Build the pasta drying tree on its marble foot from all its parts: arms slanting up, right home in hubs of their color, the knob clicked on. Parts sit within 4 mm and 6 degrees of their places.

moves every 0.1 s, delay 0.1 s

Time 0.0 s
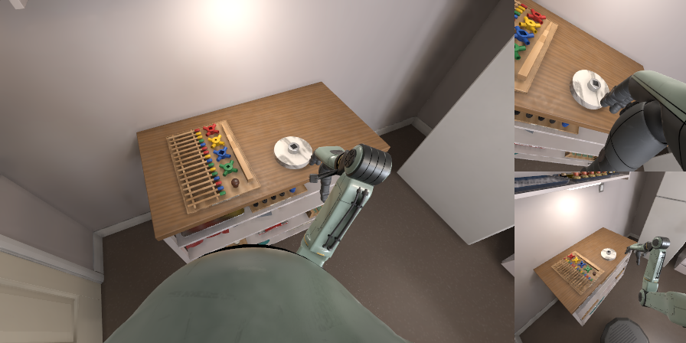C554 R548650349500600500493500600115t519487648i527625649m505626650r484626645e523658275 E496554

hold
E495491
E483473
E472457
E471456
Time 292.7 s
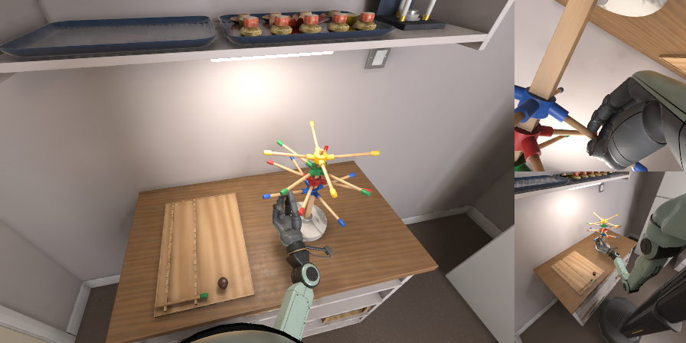C543 R527652379495420559463557574005t519541648i531566650m508565650r486552568e499671245 E489543

R508502503
R507502503
R506501502
R504500502t500508498i499497499m500495498
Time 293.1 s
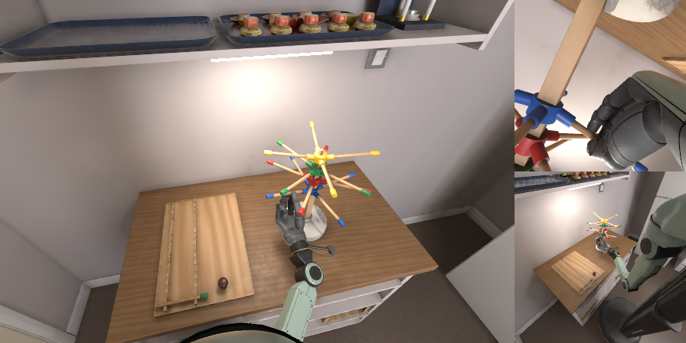C543 R530653380495420559463556574005t519541648i531566650m508565650r486552568e501671247 E489543

Rt500503499i500499499m500498499
R500500500t500499500i500501500m500501500
hold
Ri500501500m500501500
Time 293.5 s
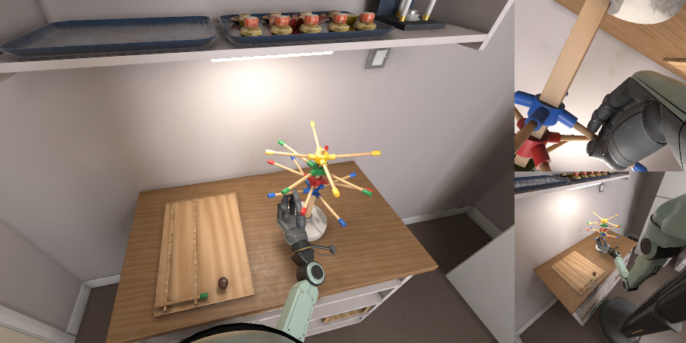C543 R531653380495420559463557574008t519540648i531567650m508567650r486552568e501671247 E489543

Rt500499500i500501500m500501500
Rt500497500i500503500m500503500
Rt500493500i500508500m500508499r500499503
Rt500495500m500508499r500499506
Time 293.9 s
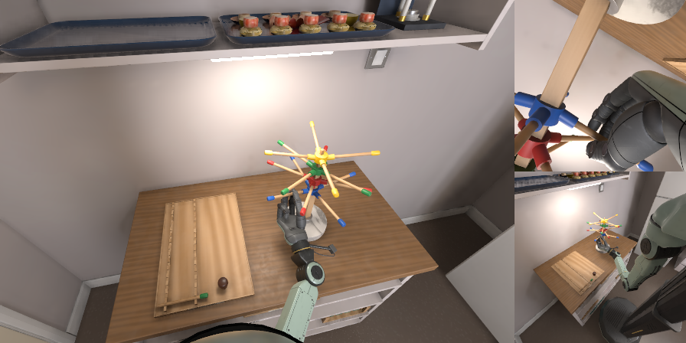C543 R531653381495420559463557574012t519538648i531569650m508569650r486552568e501671247 E489543

Rt500498500r500499506
Rt500501500r500499506
Rt500502500r500499505
Rr500498505
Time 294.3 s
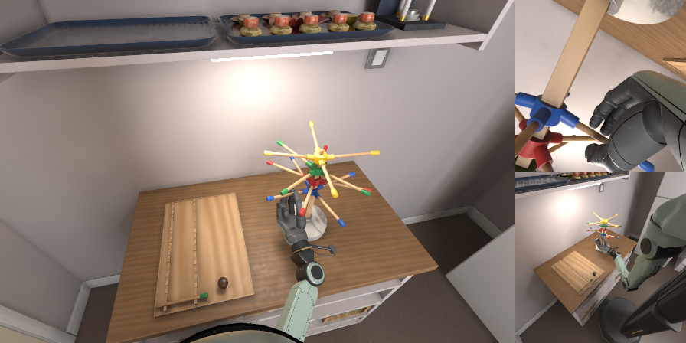C543 R531653381495420559463557574022t519535648i531576650m509576649r486550577e501671247 E489543

Rr500499503
hold
hold
hold
